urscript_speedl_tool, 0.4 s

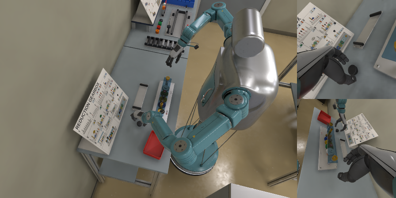R 220 1000 983, 0 100 0, -80 0 -60, 40, tips 15 19 124, 21 75 125, 4 75 125. L 4 1131 601, 1 100 0, 79 0 -62, 52, tips 15 -13 124, 21 -80 125, 4 -81 126. Base. Camera 1180, 4 82 56, 100 -5 0

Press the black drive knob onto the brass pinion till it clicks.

speedl(in_tool([0.000, 0.000, 0.000, 0.00, 0.00, 0.00]), a=5) # right
rq_move(148) # right
set_thumb([0.000, 0.000, 0.000]) # right
set_index([0.000, 0.000, 0.000]) # right
set_middle([0.000, 0.000, 0.000]) # right
speedl(in_tool([0.000, -0.003, 0.046, 0.01, -0.03, 0.00]), a=5) # left
rq_move(160) # left
set_thumb([0.000, -0.013, 0.000]) # left
set_index([0.000, 0.016, 0.000]) # left
set_middle([0.000, 0.020, 0.000]) # left
set_base([0.000, 0.000, 0.000])
